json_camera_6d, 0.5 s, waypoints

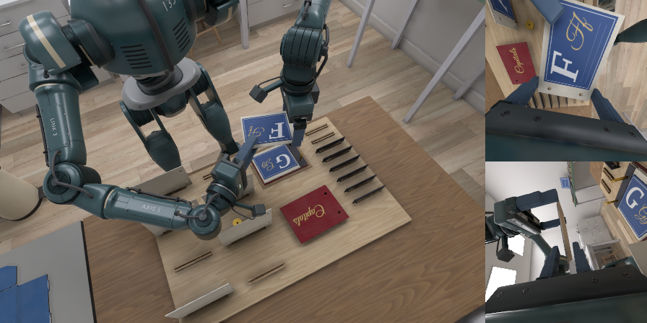R 22 -39 612, 47 -78 41, 8 50 86, 26. L 118 -91 627, 7 51 86, -11 -85 52, 99. Base. Camera 700, -8 -50 -86
{"right": {"position": [0.022, -0.039, 0.612], "rotation": [0.881, 0.371, -0.294, 0.077, 0.501, 0.862], "gripper": 0.026}, "left": {"position": [0.118, -0.091, 0.627], "rotation": [-0.991, 0.133, 0.007, -0.110, -0.850, 0.515], "gripper": 0.099}, "base": [0.000, 0.000, 0.000]}

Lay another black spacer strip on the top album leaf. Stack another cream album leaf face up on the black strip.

{"right": {"position": [-0.013, 0.002, 0.591], "rotation": [0.880, 0.331, -0.342, 0.099, 0.576, 0.812], "gripper": 0.026}, "left": {"position": [0.119, -0.091, 0.627], "rotation": [-0.990, 0.140, 0.003, -0.118, -0.848, 0.516], "gripper": 0.094}, "base": [0.000, 0.000, 0.000]}
